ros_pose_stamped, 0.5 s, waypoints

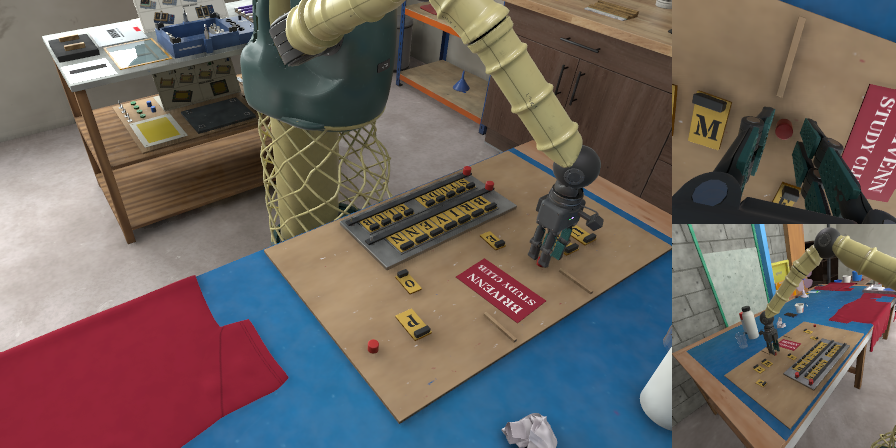R 857 -246 50, 0 0 -100, -29 -96 0, 34. Base. Camera 1056 -1213 845, -50 58 -64, 76 65 0
pose: {position: {x: 0.8566, y: -0.2464, z: 0.0500}, orientation: {x: -0.989, y: 0.145, z: 0.001, w: 0.001}}
gripper: {position: 0.0339}
base: {forward: 0.0000, left: 0.0000, turn_left: 0.000}

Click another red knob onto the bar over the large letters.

pose: {position: {x: 0.8563, y: -0.2463, z: 0.0337}, orientation: {x: -0.989, y: 0.145, z: 0.001, w: 0.001}}
